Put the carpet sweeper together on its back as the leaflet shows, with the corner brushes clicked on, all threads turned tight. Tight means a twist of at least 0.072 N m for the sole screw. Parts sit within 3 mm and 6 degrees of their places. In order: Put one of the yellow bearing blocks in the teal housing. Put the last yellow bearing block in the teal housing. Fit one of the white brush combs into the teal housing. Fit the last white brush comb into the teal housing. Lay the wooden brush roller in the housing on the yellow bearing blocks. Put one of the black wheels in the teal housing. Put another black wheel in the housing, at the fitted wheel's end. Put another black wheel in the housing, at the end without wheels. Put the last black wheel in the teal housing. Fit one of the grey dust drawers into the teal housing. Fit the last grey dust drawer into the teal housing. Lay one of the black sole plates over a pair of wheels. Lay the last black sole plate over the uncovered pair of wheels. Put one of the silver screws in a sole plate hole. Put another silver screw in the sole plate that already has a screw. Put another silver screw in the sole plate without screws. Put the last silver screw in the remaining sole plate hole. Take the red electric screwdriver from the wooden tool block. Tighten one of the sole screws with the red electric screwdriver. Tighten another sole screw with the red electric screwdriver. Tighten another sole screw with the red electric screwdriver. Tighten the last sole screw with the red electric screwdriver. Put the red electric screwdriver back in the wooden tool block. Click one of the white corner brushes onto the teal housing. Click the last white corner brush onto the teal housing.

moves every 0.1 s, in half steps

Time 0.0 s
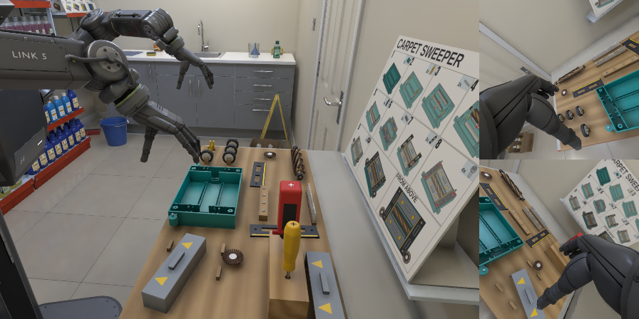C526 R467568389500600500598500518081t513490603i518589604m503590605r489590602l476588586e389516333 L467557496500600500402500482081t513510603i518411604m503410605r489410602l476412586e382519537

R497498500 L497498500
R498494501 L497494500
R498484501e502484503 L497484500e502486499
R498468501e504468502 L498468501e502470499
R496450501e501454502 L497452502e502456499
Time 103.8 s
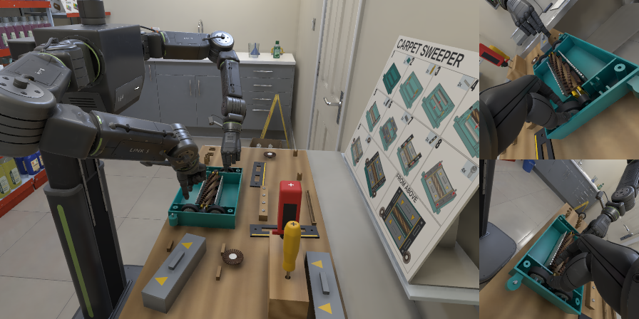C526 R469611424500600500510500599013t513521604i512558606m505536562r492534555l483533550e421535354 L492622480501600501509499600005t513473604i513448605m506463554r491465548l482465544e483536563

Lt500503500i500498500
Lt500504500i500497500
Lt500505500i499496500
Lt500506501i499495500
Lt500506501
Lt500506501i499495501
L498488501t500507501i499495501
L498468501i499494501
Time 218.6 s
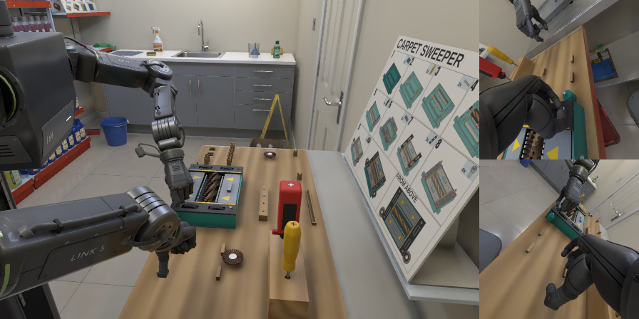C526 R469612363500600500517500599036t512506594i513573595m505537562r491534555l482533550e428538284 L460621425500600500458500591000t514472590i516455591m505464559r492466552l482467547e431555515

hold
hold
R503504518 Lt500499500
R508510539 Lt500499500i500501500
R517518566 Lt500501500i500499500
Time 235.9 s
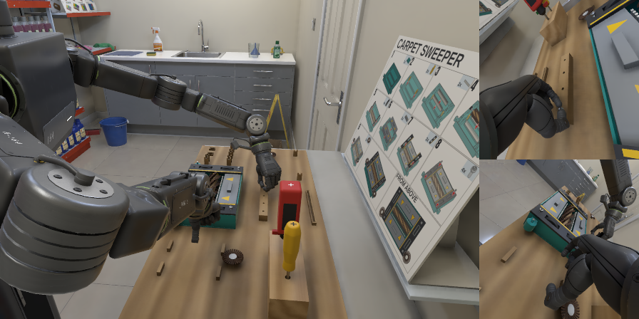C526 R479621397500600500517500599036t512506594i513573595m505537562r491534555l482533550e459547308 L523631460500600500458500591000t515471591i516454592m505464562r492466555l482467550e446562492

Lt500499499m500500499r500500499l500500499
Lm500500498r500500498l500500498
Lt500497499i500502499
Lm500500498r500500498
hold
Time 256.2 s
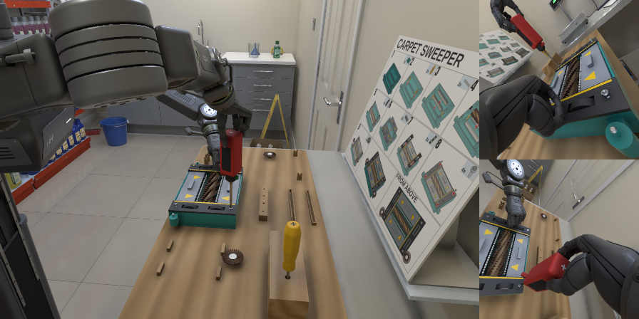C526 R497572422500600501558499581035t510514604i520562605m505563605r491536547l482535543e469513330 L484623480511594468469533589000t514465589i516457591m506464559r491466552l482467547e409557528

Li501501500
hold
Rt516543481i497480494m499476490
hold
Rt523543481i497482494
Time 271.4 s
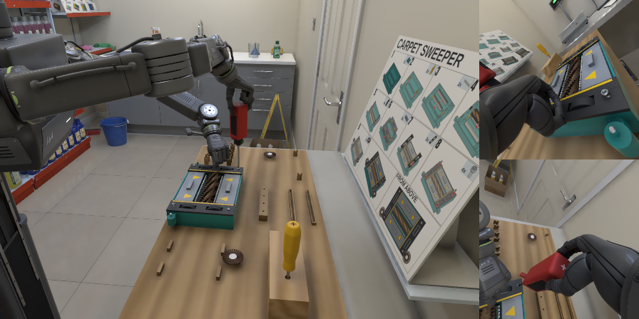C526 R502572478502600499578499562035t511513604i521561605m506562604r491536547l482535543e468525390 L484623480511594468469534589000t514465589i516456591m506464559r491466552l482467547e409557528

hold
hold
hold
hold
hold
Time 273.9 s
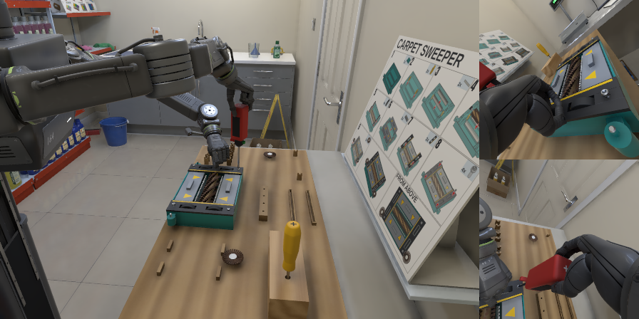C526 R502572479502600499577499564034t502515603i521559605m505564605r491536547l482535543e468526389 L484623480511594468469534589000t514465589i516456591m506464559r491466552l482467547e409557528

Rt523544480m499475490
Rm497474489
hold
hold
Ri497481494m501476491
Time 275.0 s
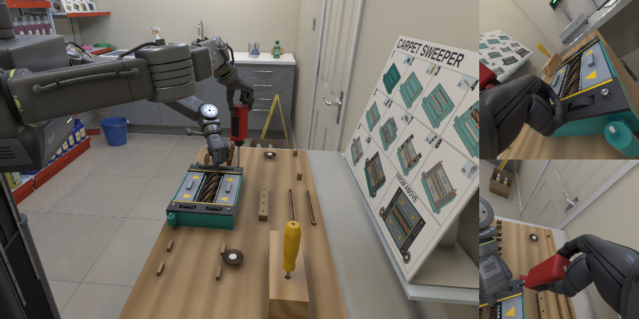C526 R502572478502600499575499566035t506514604i520560605m504564605r491536547l482535543e469527388 L484623480511594468469534589000t514465589i516456591m506464559r491466552l482467547e409558528

R500498497498478501500
R499498496500468500500t520545479i497479493m500476490
R499498496500460500500
R498498497500458500500
R499498498500458500500e502508496
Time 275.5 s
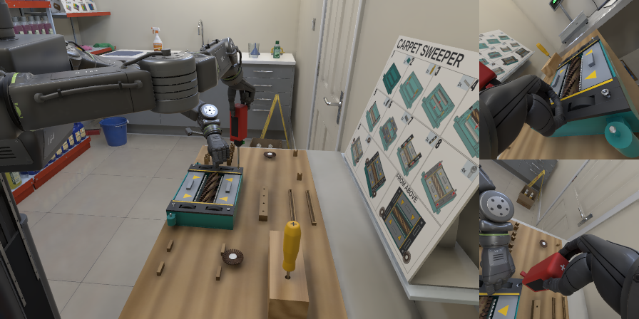C526 R502572478502600499553499585035t517513604i518561605m504561604r491536547l482535543e470531386 L484623480511594468469534589000t514465589i516456591m506464559r491466552l482467547e409557528

R499496498500462500500t512545479m500479491
R499496498502470499500
R499494498503476500500t506544480m501482492
R499492498501482502500
R497492500500484500500t501544481
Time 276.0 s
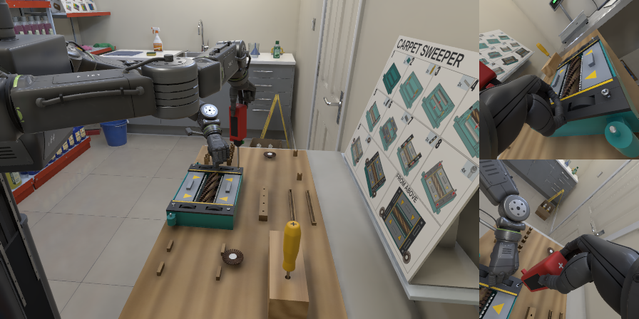C526 R502572478502600500532499595034t525514604i517562605m504559604r491536547l482535543e471533385 L484623480511594468469534589000t514465589i516456591m506464559r491466552l482467547e409557528

R496490498500486500500t499543481
R496490498500488500500t497543481
R498490497500488500500
R498494497500488500500t494542481
R498498497500486500500
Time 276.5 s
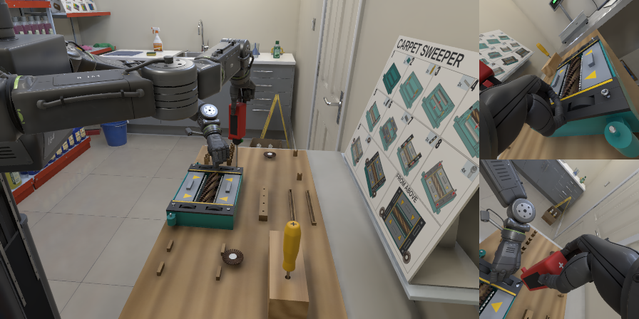C526 R502571478502600500522499598033t525515604i516562605m504559604r491536547l482535543e470533386 L484623480511594468469534589000t514465589i516456591m506464559r491466552l482467547e409557528

R499498498500488500500t492542481i501476492
R498498497500492500500
Rt492543481
R498498497
Rt496543482i500477493m500480492
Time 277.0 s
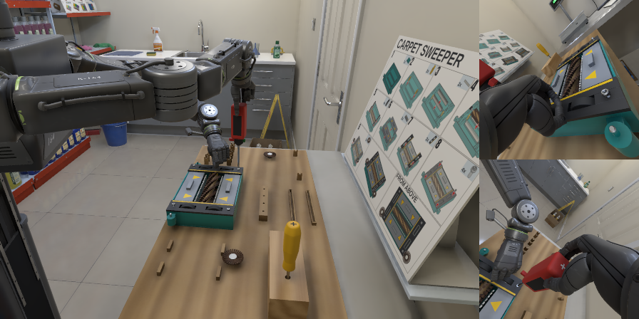C526 R502571478502600500518499598035t514514604i518562606m504562605r491536547l482535543e470534386 L484623480511594468469534589000t514465589i516456591m506464559r491466552l482467547e409557528

hold
R498492497e498490501 Li500501499
R494470495e500470500
R487444489e501454492
R467426474500504500500e510446469
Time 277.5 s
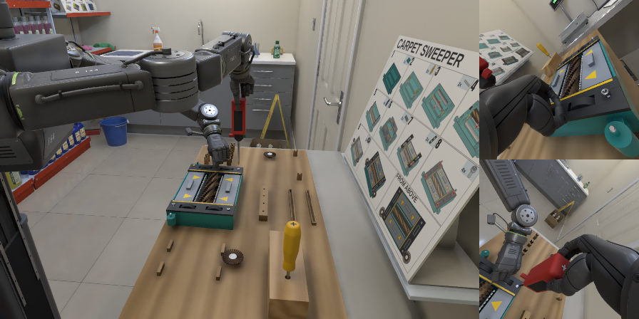C526 R501566478502600500518499598035t509514604i519562606m503563605r491536547l482535543e470530386 L484623480511594468469534589000t514465588i516456591m506464559r491466552l482467547e409557528

R447424457500508500500i499478493m501477490e516446442
R424440444500512500500e517448424
R408458443501514502500e514454429
R395472466500516503500e503458459
R391480501500516503500e490458500
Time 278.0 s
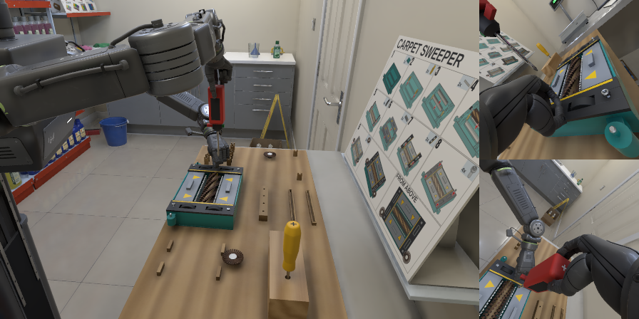C526 R483555469503600501528499596035t508514604i520561605m505563605r491536547l482535543e473519371 L484623480511594468469534589000t514465589i516456591m506464559r491466552l482467547e409557528

R397486541500516503500t508543481i497480493
R410498566498516501500
R428530568498512501500 Li500502499
R448560554500510500500
R468574530t509543481i499479493
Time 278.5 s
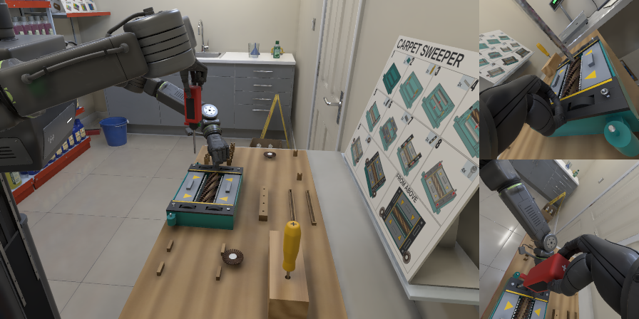C526 R466561482502600499537500593035t508514604i519561605m505563605r491536547l482535543e468515384 L484623480511594468469534589000t514465588i516456591m506464559r491466552l482467547e409558528

R485566513
R494542502 Li501502499
hold
hold
hold
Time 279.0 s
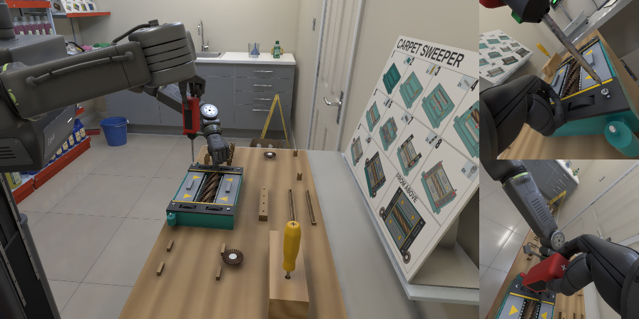C526 R465568483502600500538499593035t511514604i520561605m505562605r491536547l482535543e468520386 L484623480511594468469534589000t514465588i517456591m506464559r491466552l482467547e409557528

R498498497
R499506498
R502512499
R502516499e504524502
R499516498e506532501 Li500503499
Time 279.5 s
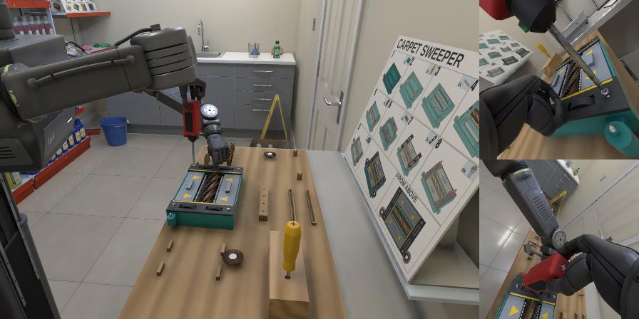C526 R465571483502600500538500593035t511514604i520561605m505562605r491536547l482535543e469521387 L484623480511594468469534589000t514465588i517456591m506464559r491466552l482467547e409557528

R499510498e504526502
Rt508544481e501512502
Li500502499
hold
hold
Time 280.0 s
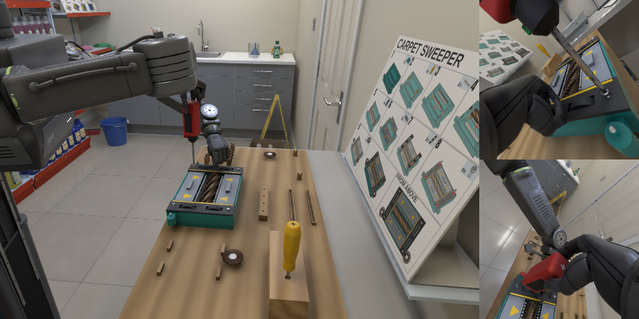C526 R465571483502600500537499593035t514513605i520561605m505562605r491536547l482535543e469524387 L484623480511594468469534589000t514465589i516456591m506464559r491466552l482467547e409557528

hold
hold
hold
hold
hold
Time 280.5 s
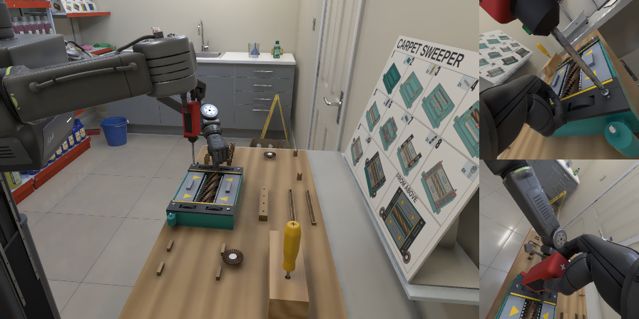C526 R465571483502600500537499593035t514513605i520561605m505562605r491536547l482535543e469524387 L484623480511594468469534589000t514465589i516456591m506464559r491466552l482467547e409557528

hold
Rt504544481
hold
hold
hold
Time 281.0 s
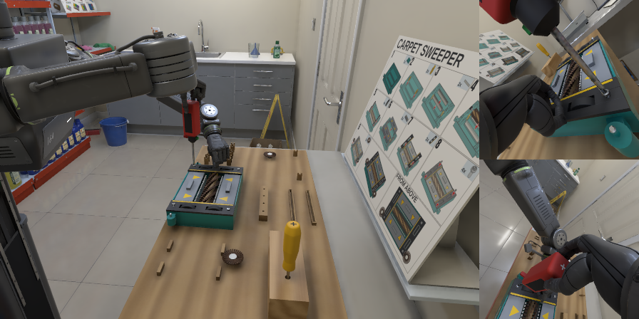C526 R465571483502600500537499593035t514513605i520561605m505562605r491536547l482535543e469524387 L484623480511594468469534589000t514465589i516456591m506464559r491466552l482467547e409557528

hold
hold
hold
Rt503544481
hold
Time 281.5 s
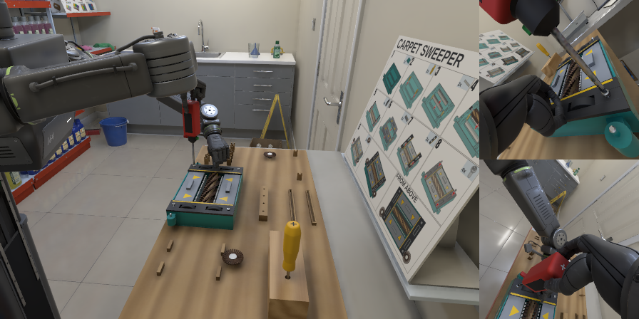C526 R465571483502600500537499593035t513513605i520561605m505562605r491536547l482535543e469524387 L484623480511594468469534589000t514465589i516456591m506464559r491466552l482467547e409557528

hold
hold
hold
hold
hold
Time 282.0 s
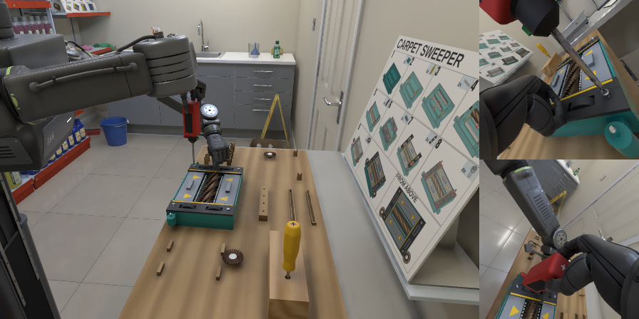C526 R465571483502600500537499593035t512513605i520561605m505562605r491536547l482535543e469524387 L484623480511594468469534589000t514465589i516456591m506464559r491466552l482467547e409557528

hold
hold
hold
hold
hold
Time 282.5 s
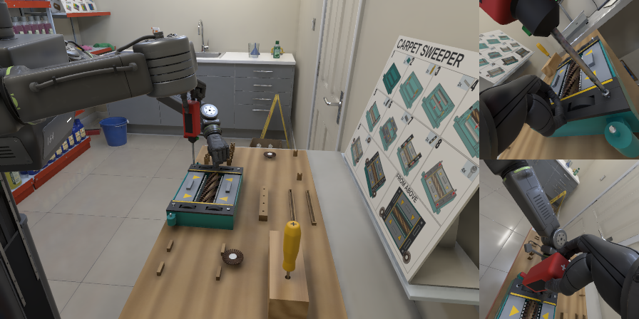C526 R465571483502600500537499593035t512513605i520561605m505562605r491536547l482535543e469524387 L484623480511594468469534589000t514465589i516456591m506464559r491466552l482467547e409557528

hold
hold
hold
hold
hold
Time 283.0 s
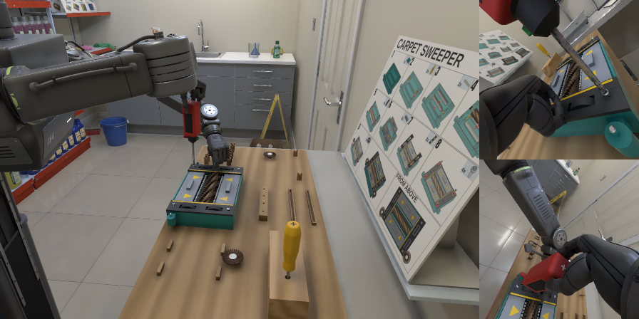C526 R465571483502600500537499593035t512513605i520561605m505562605r491536547l482535543e469524387 L484623480511594468469534589000t514465589i516456591m506464559r491466552l482467547e409557528

hold
hold
hold
R499506498
R499510498
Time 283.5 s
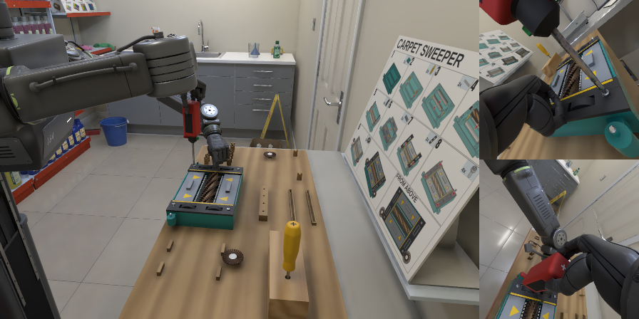C526 R465571483502600500538499593035t512513605i520561605m505562605r491536547l482535543e469524387 L484623480511594468469534589000t514465589i516456591m506464559r491466552l482467547e409557528

R499514498
R500516497
hold
hold
hold
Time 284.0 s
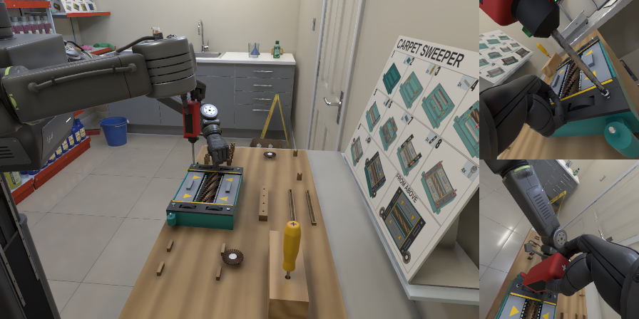C526 R465572483502600500537499593035t511513604i520561605m505562604r491536547l482535543e469525387 L484623480511594468469534589000t514465589i516456591m506464559r491466552l482467547e409557528

R499514498
hold
hold
hold
Lt501501501
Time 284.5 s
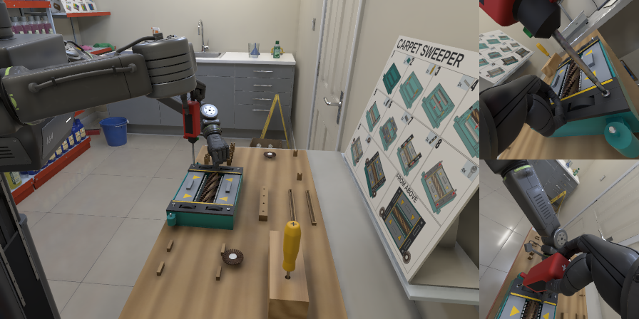C526 R465572483502600500537499593035t511513604i520561605m505562604r491536547l482535543e469525387 L484623480511594468469534589000t514465589i516456591m506464559r491466552l482467547e409557528

hold
hold
Rt507544481
hold
hold
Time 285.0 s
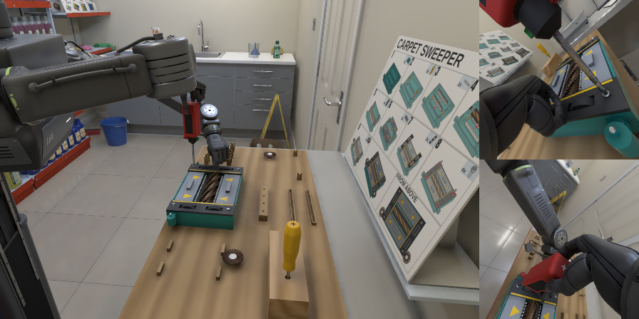C526 R465572483502600500537499593035t511513604i520561605m505562604r491536547l482535543e469525387 L484623480511594468469534589000t514465589i516456591m506464559r491466552l482467547e409557528

hold
hold
hold
hold
Rt512544481
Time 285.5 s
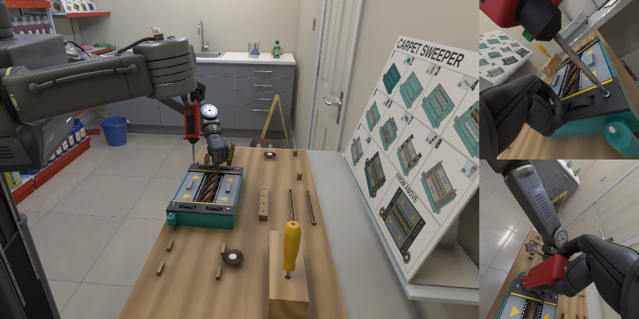C526 R465573483502600500537499593034t502514603i521559605m506563605r491536547l482535543e469525387 L484623480511594468469534589000t514465589i516456591m506464559r491466552l482467547e409557528

hold
Rt520544481m498475490 Lt501501501
Rt523543481i496483495
Rt526543481m496474489
Rt527544480
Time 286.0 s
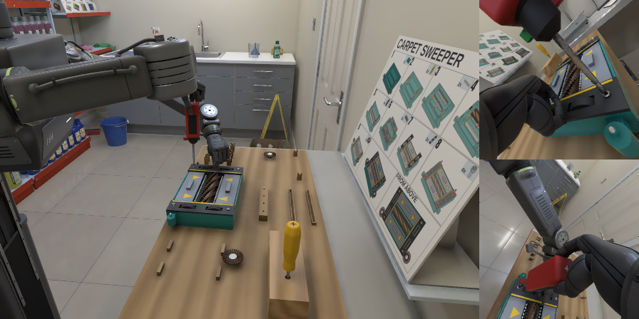C526 R464573483502600501535498593033t498515602i520558605m508564604r491536547l482535543e470525386 L484623480511594468469534589000t514465589i516456591m506464559r491466552l482467547e409557528

hold
hold
hold
hold
hold
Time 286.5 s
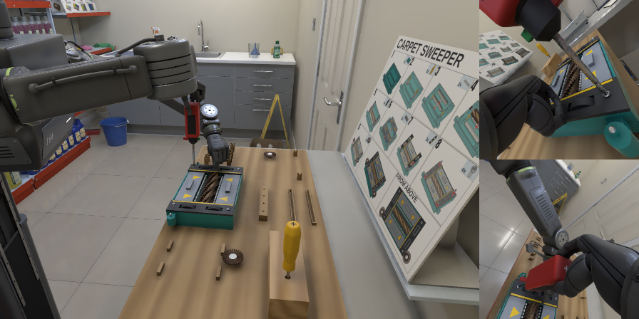C526 R465573483502600501535498594034t502514603i519559605m506564604r491536547l482535543e469525386 L484623480511594468469534589000t514465589i516456591m506464559r491466552l482467547e409557528

hold
hold
Rt523545479m499475490
hold
R503504498
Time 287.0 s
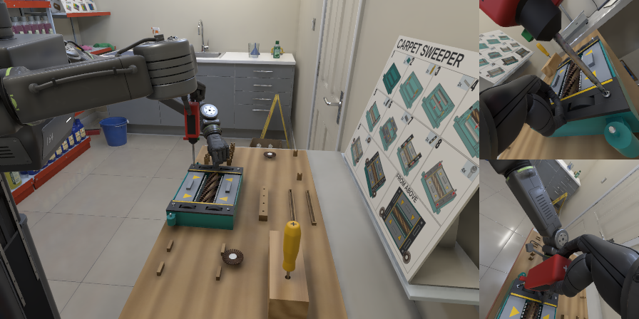C526 R465572483502600501536499593035t504514604i520559605m508563604r491536547l482535543e469525386 L484623480511594468469534589000t514465589i516456591m506464559r491466552l482467547e409557528

R502502499
R502500499498500501500i497480493m496475489
R500500497500492500500
R500500497500478500500
R502500496500468500500i499481494m502478492
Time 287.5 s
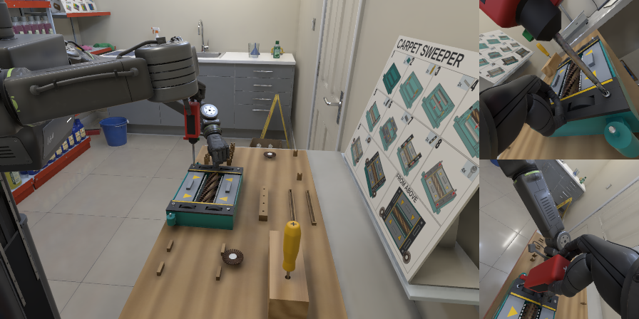C526 R465572483502600501526499597036t507512604i517559605m501562604r491536547l482535543e470526386 L484623480511594468469534589000t514465589i516456591m506464559r491466552l482467547e409557528

R502500496500460500500
R502500499500458500500
R499500498500460500500t514545479i498479493m500479492 Li500503499
R499500498500462500500
R499498498500468500500
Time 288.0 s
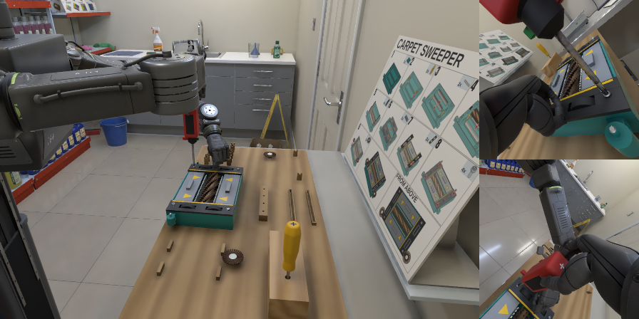C526 R465572483502600501493499600034t522514604i517562605m504560604r491536547l482535543e471531385 L484623480511594468469534589000t514465589i516456592m506464559r491466552l482467547e409557528

R499498498500474500500e497512507
R497496500500480500500t503544480
R499494498500484500500t500543481i501477493 Li501502499
R498494497500486500500
R498494497500486500500t497543481
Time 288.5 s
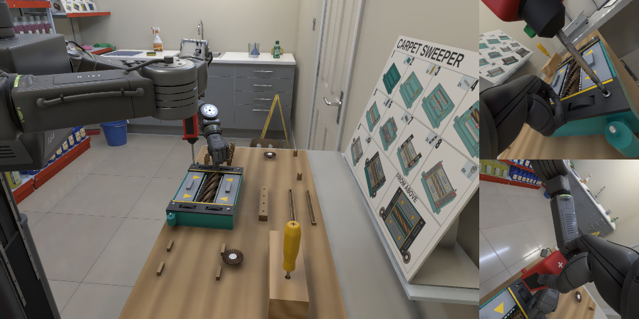C526 R465572483502600501478499597033t526514604i519562606m504558604r491536547l482535543e470534386 L484623480511594468469534589000t514465589i517456592m506464559r491466552l482467547e409557528

R498494497500488500500t495543481i499476492m500483493e497498507 Le503506498
R498496497500488500500
R499496498498488501500t493543481e496490508 Le503504498
R499496498498486501500
Rt492543481i499477492
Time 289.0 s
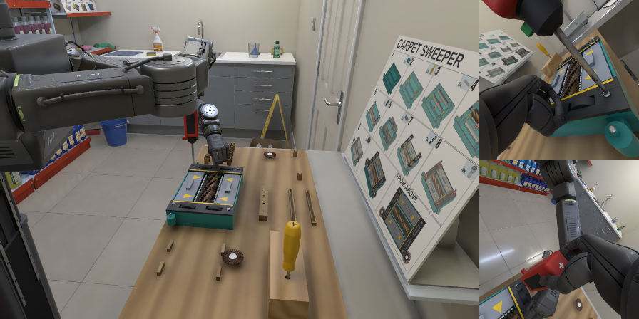C526 R465572483501600501468499595034t522514604i518562606m503559605r491536547l482535543e470533387 L484623480511594468469534589000t514465589i517456592m506464559r491466552l482467547e409557528

hold
Rt493543481
hold
Rm501479491
R498494497
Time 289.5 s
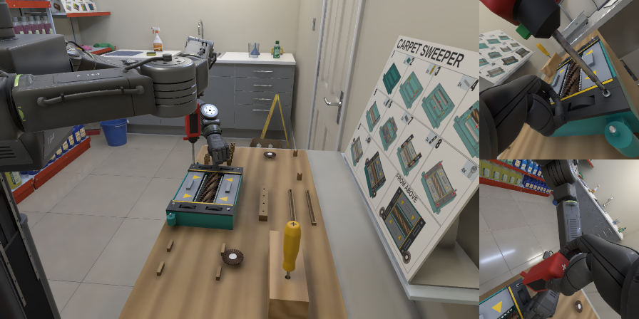C526 R465572483501600501467499594035t512514604i518562605m503562605r491536547l482535543e470533387 L484623480511594468469534589000t514465589i517456592m506464559r491466552l482467547e409557528

R499478496e498484501
R497460490500502500500t502543481i500478493e501474494
R496450463500508500500e512466462
R490454431500516500500e524462429
R488466400500524500500e529460399
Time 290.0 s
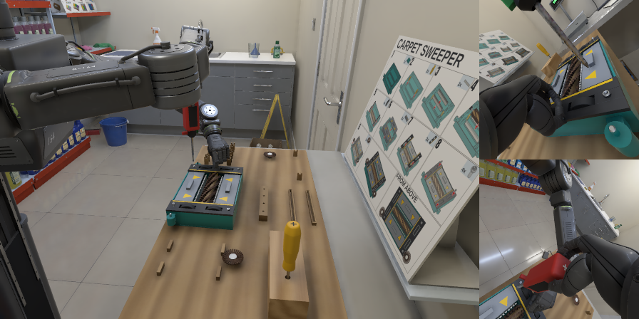C526 R464564476502600501473499596035t506515604i520561605m504564605r491536547l482535543e472527381 L484623480511594468469534589000t514465589i517456592m506464559r491466552l482467547e409557528

R486476383500528500500t508542482m501476489
R485484376498530501500
R484486374498530501500
R484488374498532501500t511542482m497475489
R484488374498532501500e491472379
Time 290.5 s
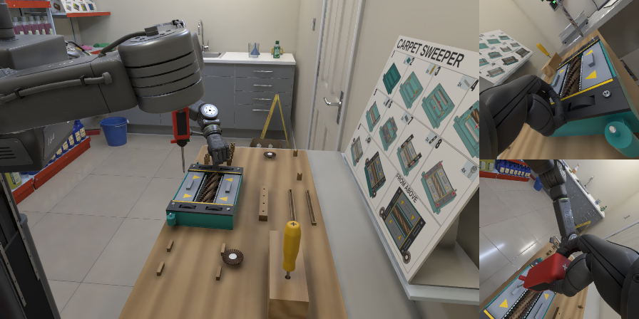C526 R461561449503600501496499600035t507515604i522561605m508564605r491536547l482535543e475520354 L484623480511594468469534589000t514465589i517456592m506464559r491466552l482467547e409557528

R484488374498530501500e482474381
R485492378497528502500t511542481i496479493e477484384
R486518400497524502500e480504409
R490542426498518501500e484516433
R494552460498510501500
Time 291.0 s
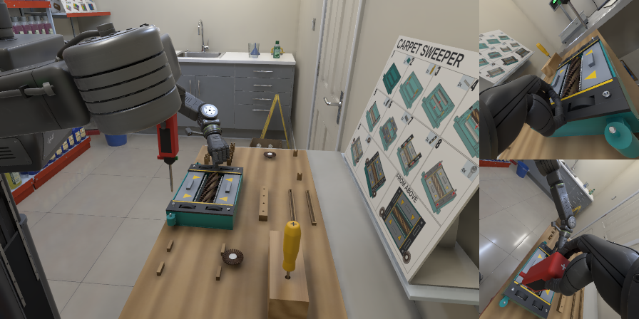C526 R458564427502600501515499599035t513514604i520561605m506562605r491536547l482535543e471518331 L484623480511594468469534589000t514465589i517456592m506464559r491466552l482467547e409557528

R497542482
R497524495
R497510500
hold
hold
R499498498
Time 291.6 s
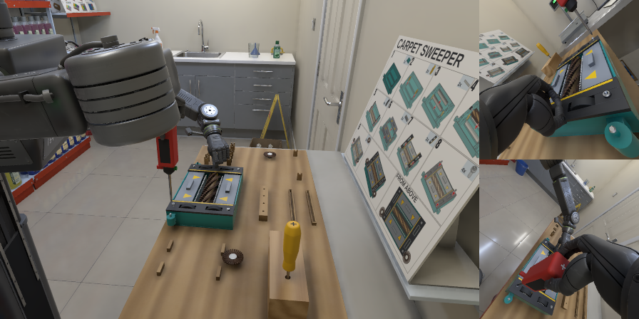C526 R458569426502600500516500599035t514514604i520561605m506562605r491536547l482535543e471521330 L484623480511594468469534589000t514465589i517456592m506464559r491466552l482467547e409557528

hold
hold
R500496500500500497500
hold
R498496501
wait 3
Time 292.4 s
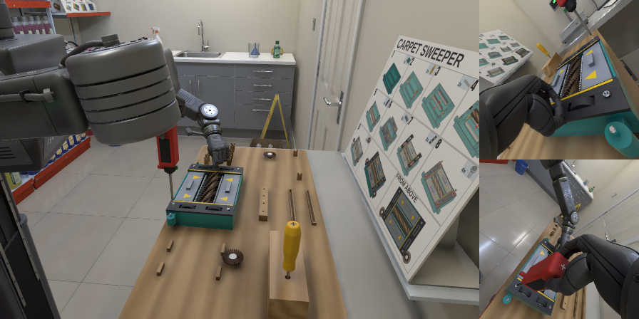C526 R458569426503600500516500599035t514514604i520561605m506562605r491536547l482535543e471521330 L484623480511594468469534589000t514465589i517456592m506464559r491466552l482467547e409557528

R500498497
hold
R500504497
R499512498
R499516498
R499514498
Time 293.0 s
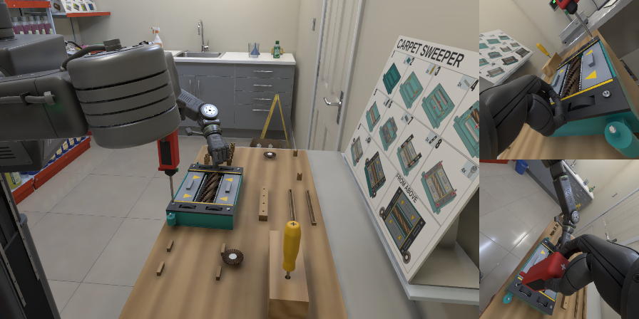C526 R458571426503600500516500599035t514514604i520561605m506562605r491536547l482535543e471522330 L484623480511594468469534589000t514465589i517456592m506464559r491466552l482467547e409557528

R499508498
hold
Rt504543481m498478490 Li500503499
hold
Lt501500501
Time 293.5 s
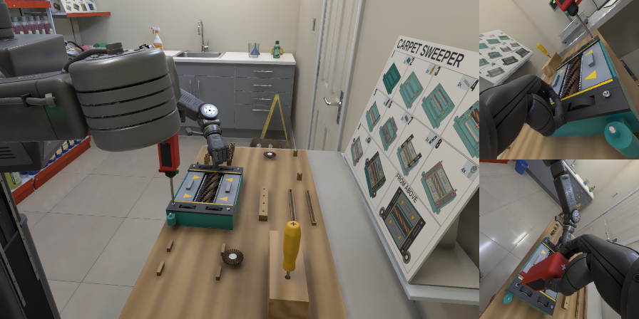C526 R458571426503600500516499599035t514514604i519562605m504562604r491536547l482535543e471523330 L484623480511594468469534589000t514465589i516457592m506464559r491466552l482467547e409557528

hold
R499502498t503543481m500479491
R499506498
R499510498
R499512498 Li500502498
R499514498
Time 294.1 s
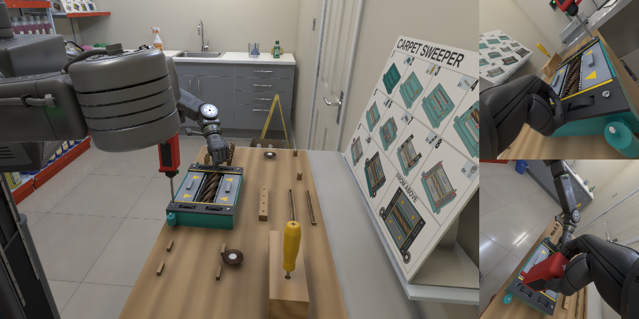C526 R458572426503600500516499599035t513514604i519562605m503562604r491536547l482535543e471523330 L484623480511594468469534589000t514465589i516457592m506464559r491466552l482467547e409557528

Lt501501500
R500514497
Rt503544481i499479494m502479492
hold
Rt506544481i499478493
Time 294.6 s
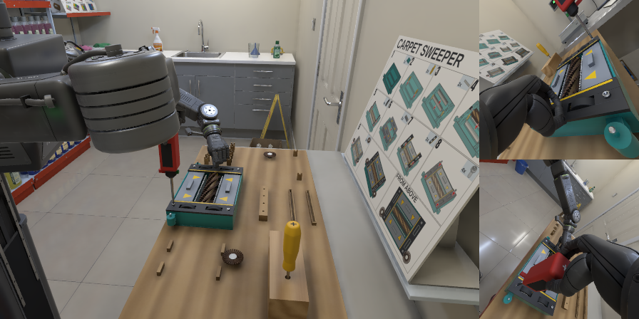C526 R458572426503600500515499599035t510514604i519561605m505562604r491536547l482535543e471523330 L484623480511594468469534589000t514465588i516456591m506464559r491466552l482467547e410557528

hold
hold
R499512498
hold
hold
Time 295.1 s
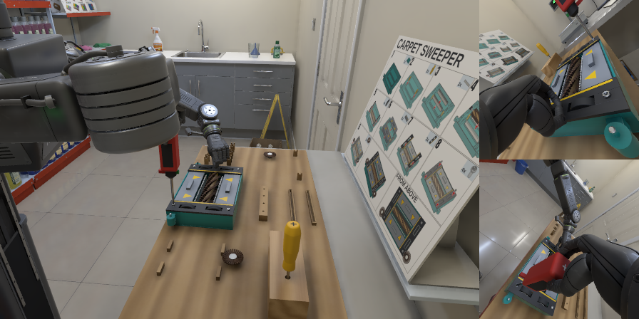C526 R458572426503600500515499599035t510514604i520561605m506562604r491536547l482535543e471523330 L484623480511594468469534589000t514465588i516456591m506464559r491466552l482467547e410557528

Rt509543481
hold
hold
hold
hold
